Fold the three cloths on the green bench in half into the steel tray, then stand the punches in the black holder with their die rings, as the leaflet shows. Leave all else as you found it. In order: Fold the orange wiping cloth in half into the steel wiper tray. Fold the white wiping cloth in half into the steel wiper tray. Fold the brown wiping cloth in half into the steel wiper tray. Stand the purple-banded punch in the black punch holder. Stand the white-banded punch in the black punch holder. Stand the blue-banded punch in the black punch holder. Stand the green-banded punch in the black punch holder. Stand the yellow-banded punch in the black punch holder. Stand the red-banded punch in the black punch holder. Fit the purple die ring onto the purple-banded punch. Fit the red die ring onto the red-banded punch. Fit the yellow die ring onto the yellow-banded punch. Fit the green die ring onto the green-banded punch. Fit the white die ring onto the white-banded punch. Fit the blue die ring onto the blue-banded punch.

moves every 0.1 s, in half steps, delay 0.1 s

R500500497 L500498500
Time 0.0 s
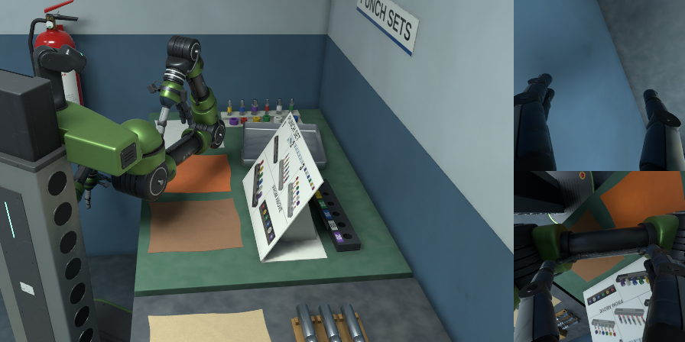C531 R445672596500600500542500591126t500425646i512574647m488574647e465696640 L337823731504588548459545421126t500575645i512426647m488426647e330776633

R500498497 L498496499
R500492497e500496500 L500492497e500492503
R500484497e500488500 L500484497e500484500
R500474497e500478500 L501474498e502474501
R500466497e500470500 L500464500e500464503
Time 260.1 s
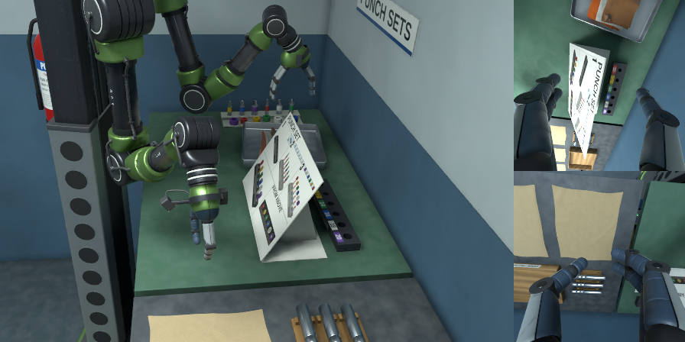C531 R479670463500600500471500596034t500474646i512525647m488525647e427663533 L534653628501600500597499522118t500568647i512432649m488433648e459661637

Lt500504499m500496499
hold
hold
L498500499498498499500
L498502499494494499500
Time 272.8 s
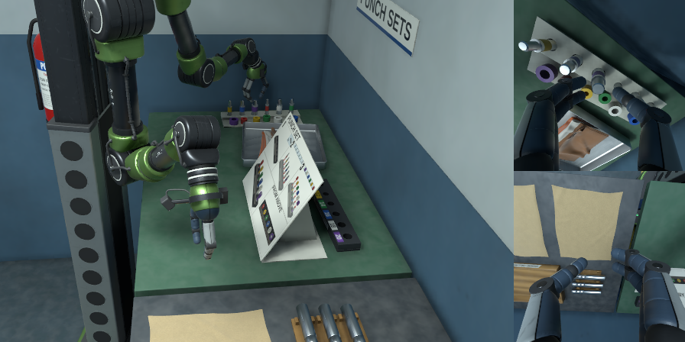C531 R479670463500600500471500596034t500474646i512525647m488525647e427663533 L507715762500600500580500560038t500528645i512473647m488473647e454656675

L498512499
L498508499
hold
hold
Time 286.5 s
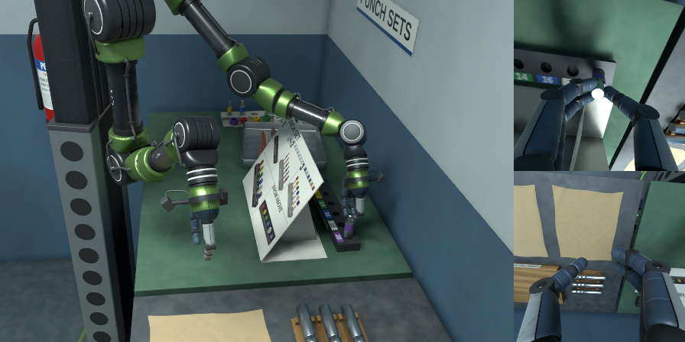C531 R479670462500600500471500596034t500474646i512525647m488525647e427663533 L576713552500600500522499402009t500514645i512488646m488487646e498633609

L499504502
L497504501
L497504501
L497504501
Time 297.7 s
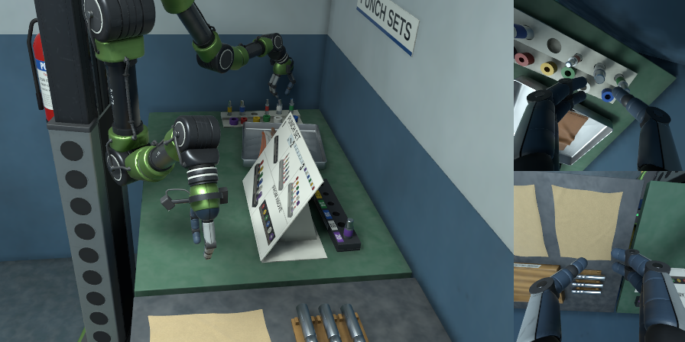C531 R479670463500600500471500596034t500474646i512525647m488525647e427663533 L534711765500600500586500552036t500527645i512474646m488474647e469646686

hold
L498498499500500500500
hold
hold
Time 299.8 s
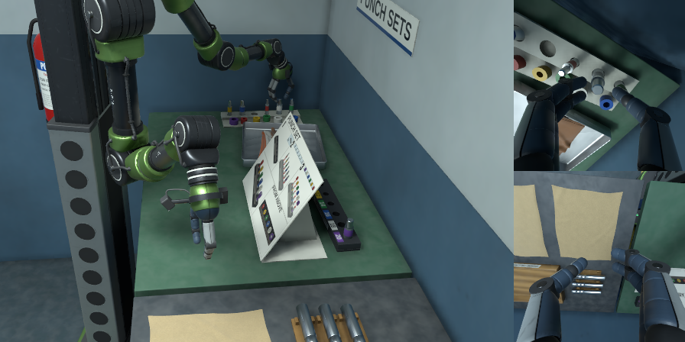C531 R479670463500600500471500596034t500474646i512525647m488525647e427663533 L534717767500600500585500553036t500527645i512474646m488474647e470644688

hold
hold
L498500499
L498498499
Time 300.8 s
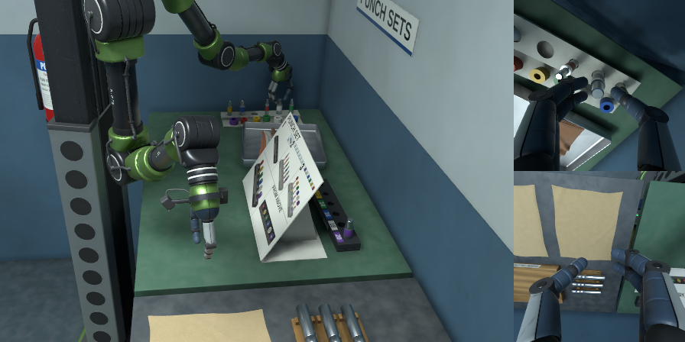C531 R479670463500600500471500596034t500474646i512525647m488525647e427663533 L534718767500600500585500553030t500524645i512477646m488477647e470644688

Lt500495500i500504500m500505500
Lt500495500i500504500m500505500
Lt500495500i500504500m500505500
Lt500495500i500504500m500505500
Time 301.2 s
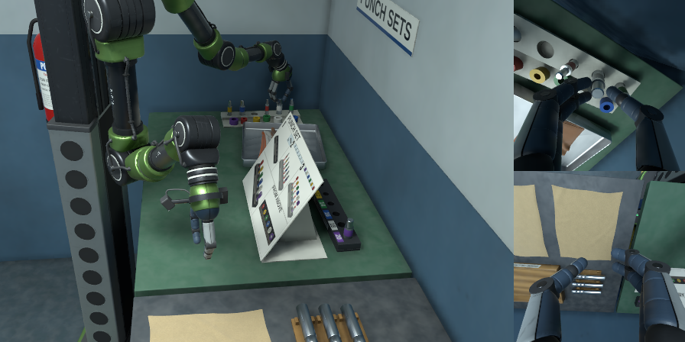C531 R479670463500600500471500596034t500474646i512525647m488525647e427663533 L534718767500600500585500553019t500518645i512481646m488482647e470644688

Lt500495500i500504500m500505500
Lt500495500i500504500m500505500
Lt500501500i500504501m500500499
Li500504500m500500499
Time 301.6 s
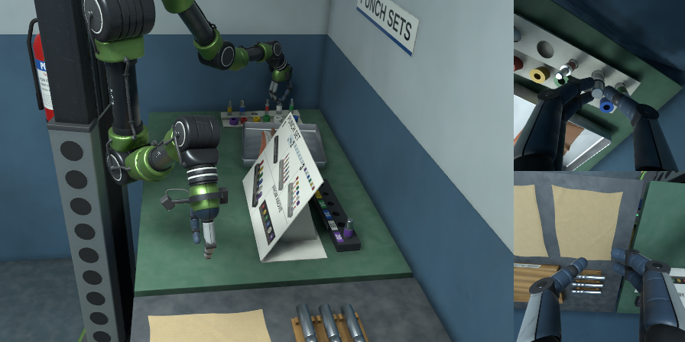C531 R479670463500600500471500596034t500474646i512525647m488525647e427663533 L534718767500600500585500553011t500514646i512485646m488486647e470644688

Lt500495498i500501499m500504498
Lt500488496i500504498m500509498
Lt500485494i500507497m500511497
Li500508497
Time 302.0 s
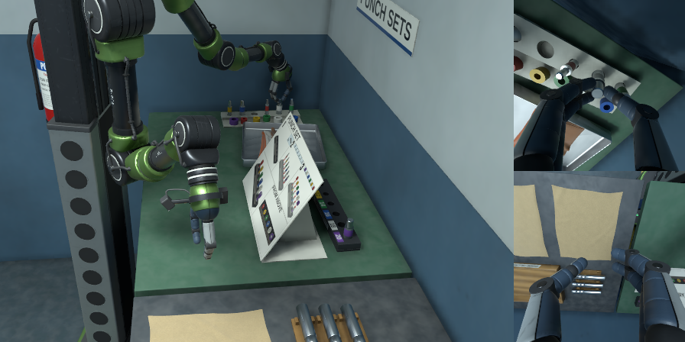C531 R479670463500600500471500596034t500474646i512525647m488525647e427663533 L534718767500600500585500553009t500513645i512487646m488487646e470644688

Li500509496m500511496
Lt500489495
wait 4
L498492499
L498488499
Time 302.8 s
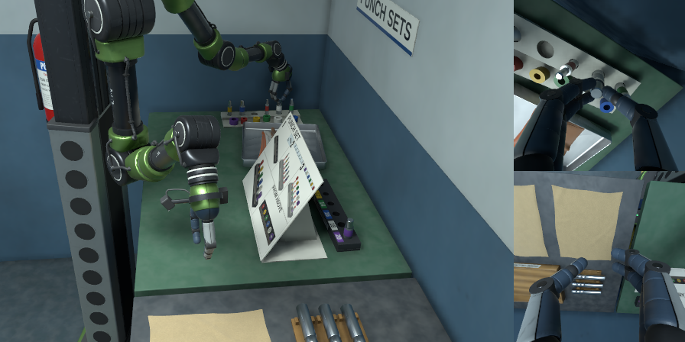C531 R479670463500600500471500596034t500474646i512525647m488525647e427663533 L534718767500600500585500553007t500511645i512487646m488487647e470644688

L498482499
L498478499
L497476496
L497474496t500487494i500509496m500512495
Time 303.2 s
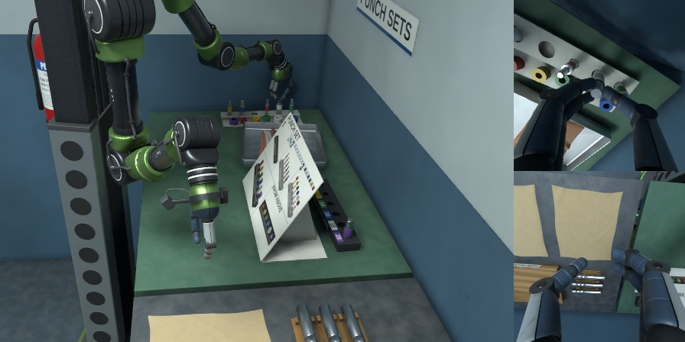C531 R479670463500600500471500596034t500474646i512525647m488525647e427663533 L534717767500600500585500553007t500511645i512487646m488487647e470644688

L497474496t500486494i500511496m500514495
L499474497t500484493i500512495m500515494
L497474496
L497476496
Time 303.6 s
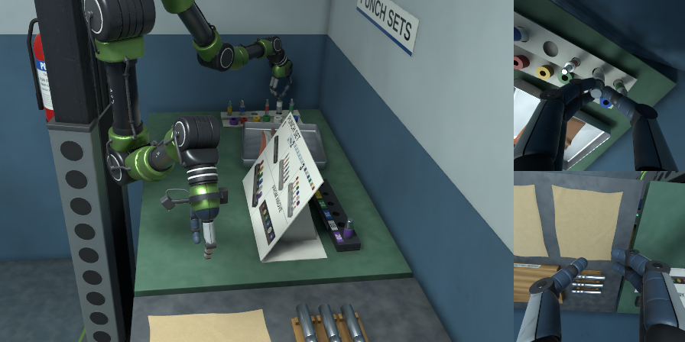C531 R479670463500600500471500596034t500474646i512525647m488525647e427663533 L534713767500600500585500553007t500511645i512487646m488487647e469645687

L497476496t500485493
L498480495
hold
hold
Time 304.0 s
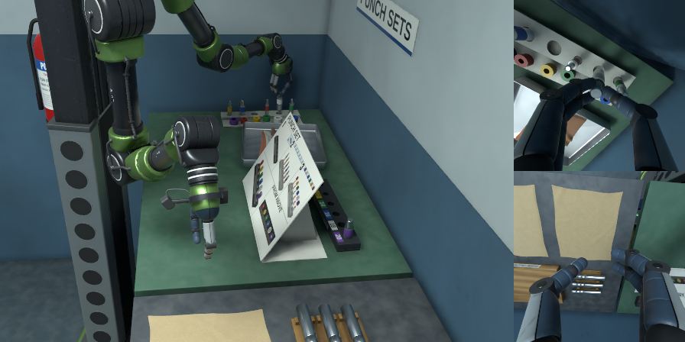C531 R479670463500600500471500596034t500474646i512525647m488525647e427663533 L534710766500600500585500553006t500511645i512487646m488487647e469646687

L498494499
hold
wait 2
L500484487500504500500
L504472475498510499500
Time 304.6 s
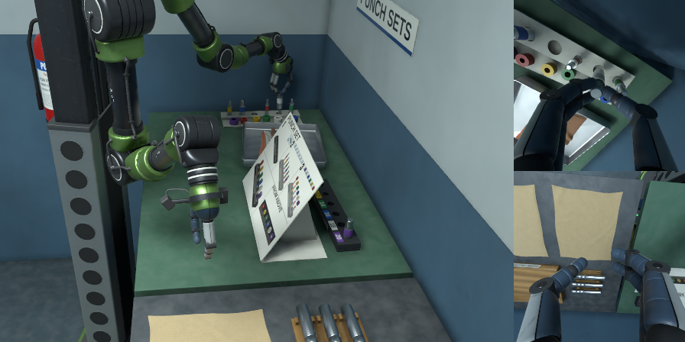C531 R479670463500600500471500596034t500474646i512525647m488525647e427663533 L534709766500600500585500553006t500511645i512487646m488487647e469646687

L507462463498514499500
L508462457500518500500
L509468451500518500500
L512476445500520500500
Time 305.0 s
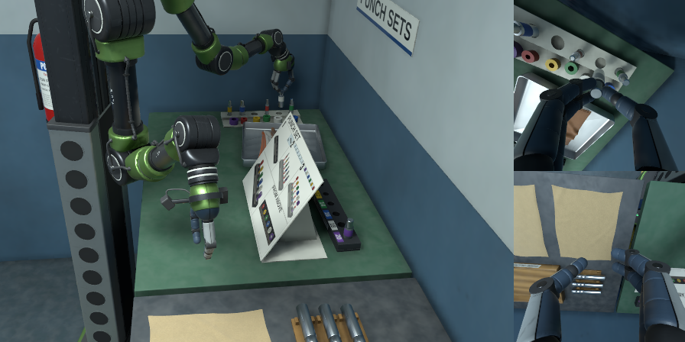C531 R479670463500600500471500596034t500474646i512525647m488525647e427663533 L535705762500600500588500547006t500511645i512487646m488487647e468647684

L515480438500522500500
L518484433500522500500
L521484428500524500500
L522488421498524499500
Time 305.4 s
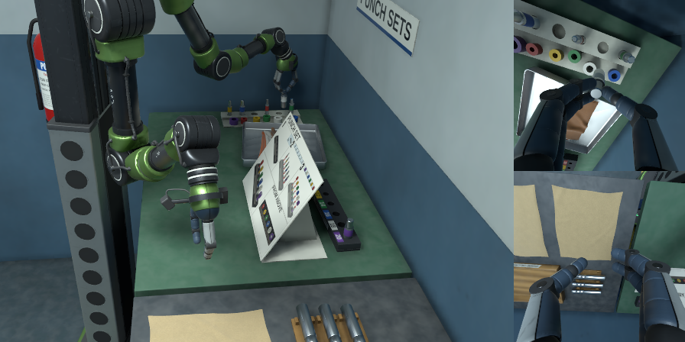C531 R479670463500600500471500596034t500474646i512525647m488525647e427663533 L538702753500600500593500537006t500511645i512487646m488487647e467650679

L523488418498526499500
L524490416498526499500
L523490418500528500500
L522492420500530500500
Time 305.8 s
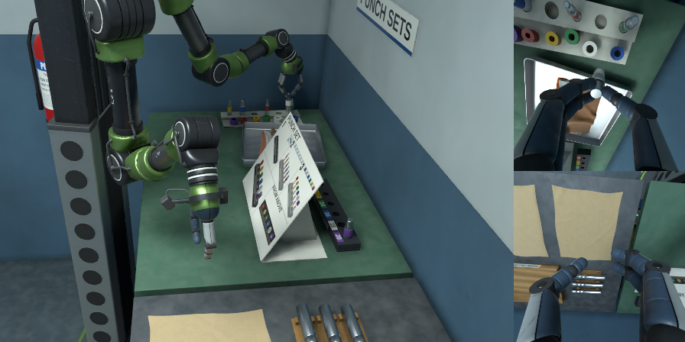C531 R479670463500600500471500596034t500474646i512525647m488525647e427663533 L542700740500600500597500523006t500511645i512487646m488487647e466653673

L522492421500532500500
L521492423500534500500
L522492424500536500500
L522494424498536499500
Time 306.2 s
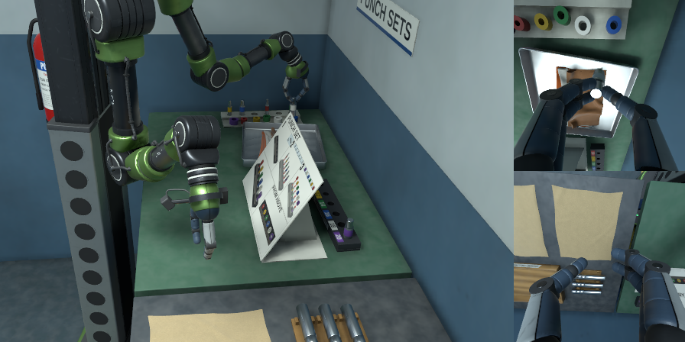C531 R479670463500600500471500596034t500474646i512525647m488525647e427663533 L546700727500600500600500506006t500511645i512487646m488487647e465655668

L521494423497536501500
L520494425498536499500
L520494425500538500500
L521494423500538500500
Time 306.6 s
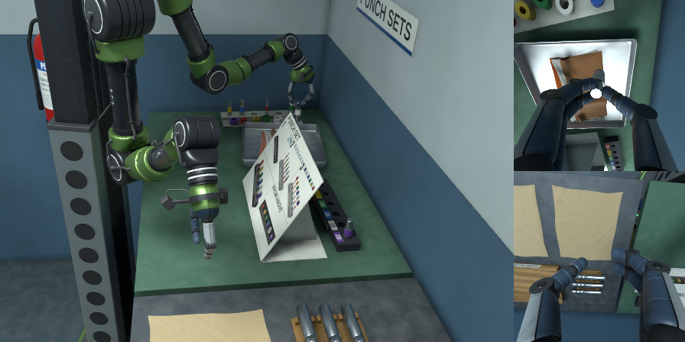C531 R479670463500600500471500596034t500474646i512525647m488525647e427663533 L550699715500600500599500486006t500511645i512487646m488487647e465656664

L521494423500540500500
L520494420498540499500
L520496416498540499500
L521496414498540499500
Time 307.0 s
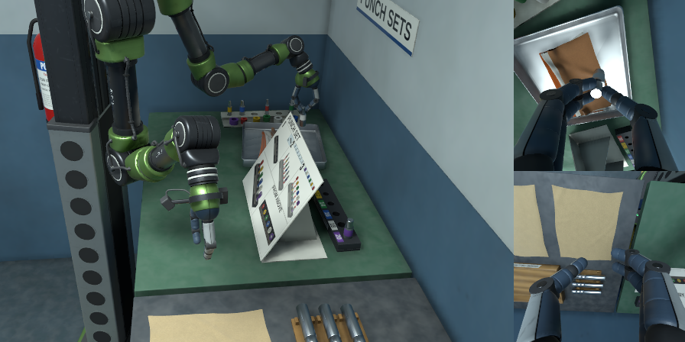C531 R479670463500600500471500596034t500474646i512525647m488525647e427663533 L554699703500600500593500464006t500511645i512487646m488487647e466657661

L522496408500538500500
L522496403500538500500
L522498399500536500500t500486494i500513494m500516493
L522498394498534499500
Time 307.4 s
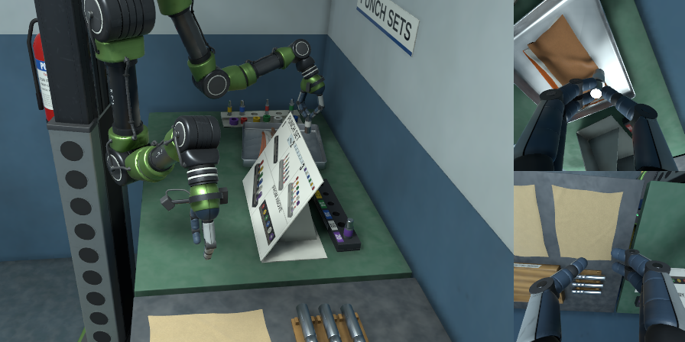C531 R479670463500600500471500596034t500474646i512525647m488525647e427663533 L557699688500600500583500445006t500511645i512487646m488487647e467657658

L521500392498534499500
L520500389498534499500
L518502388500534500500
L519502386500534500500
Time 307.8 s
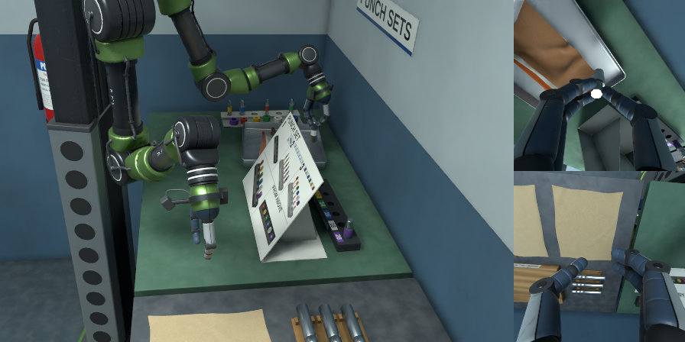C531 R479670463500600500471500596034t500474646i512525647m488525647e427663533 L561699671500600500571500430006t500511645i512488646m488488647e469657653

L517502386500534500500
L517502386498534499500
L516504387497532501500
L515504389497528501500
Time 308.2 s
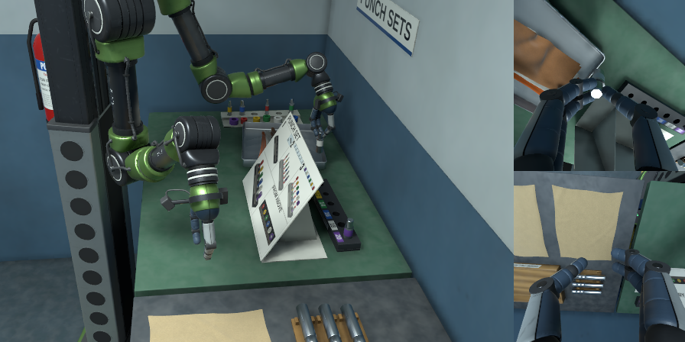C531 R479670463500600500471500596034t500474646i512525647m488525647e427663533 L565700653500600501556501417006t500511645i512488646m488488647e471657649

L513502390500522500500
L511502394500516500500
L510500395500512500500
L508502394498510499500
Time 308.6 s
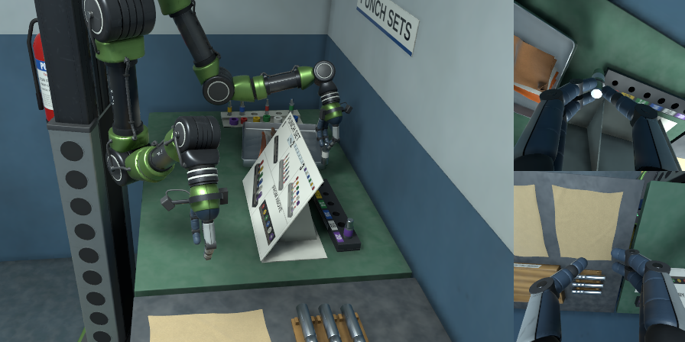C531 R479670463500600500471500596034t500474646i512525647m488525647e427663533 L567701635499600500544501410006t500511645i512488646m488488647e474656644

L507502396498508499500
L506502398498508499500
L506502400498508499500
L506502403500508500500
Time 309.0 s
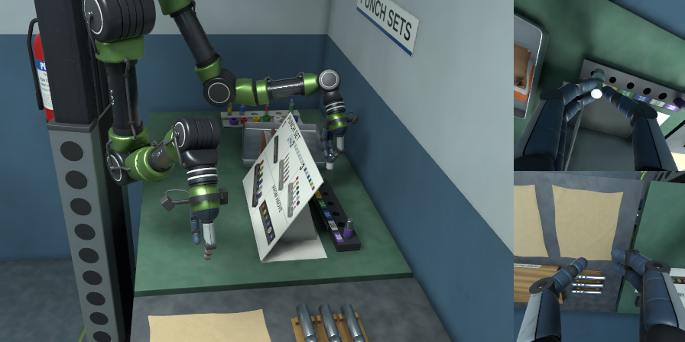C531 R479670463500600500471500596034t500474646i512525647m488525647e427663533 L569702618499600500540500408006t500511645i512488646m488488647e476655639

L505504406500508500500
L504504408500508500500
L505504411498508499500
L506504413
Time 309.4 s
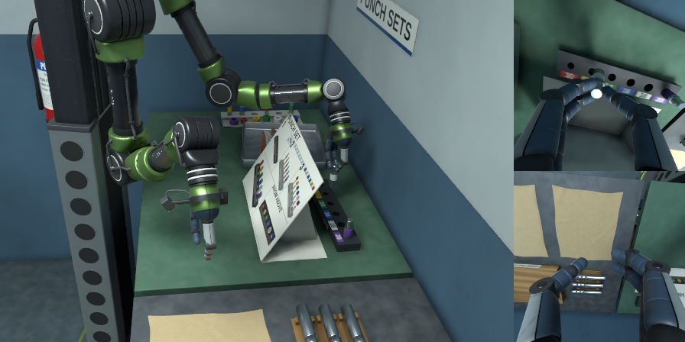C531 R479670463500600500471500596034t500474646i512525647m488525647e427663533 L570703602499600500536501407006t500511645i512488646m488488647e479653634

L504504417498506499500
L504504421499506497500
L504506426501508498500
L505506428500508500500
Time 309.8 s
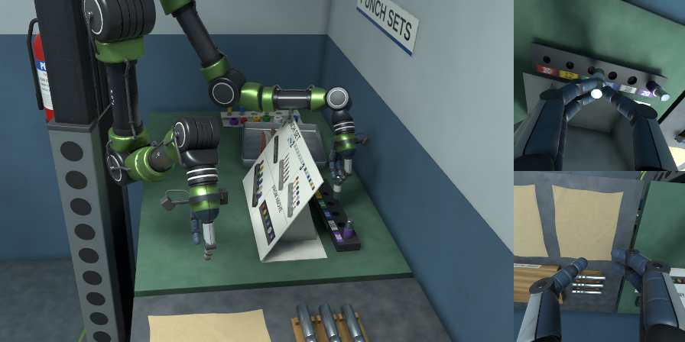C531 R479670463500600500471500596034t500474646i512525647m488525647e427663533 L571704588499600500532500405006t500511645i512488646m488488647e483651629

L505508431500510500500
L505510436498510499500
L504512439498510499500
L504512444498508499500
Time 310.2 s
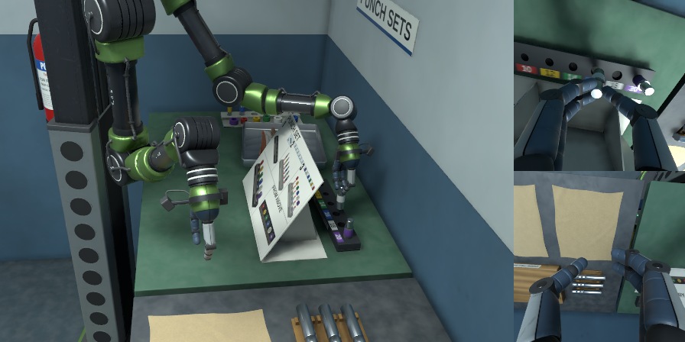C531 R479670462500600500471500596034t500474646i512525647m488525647e427663533 L572706576499600501527501404006t500511645i512488646m488488647e487647623

L502514447500508500500
L504512453498508499500
L501508467
hold
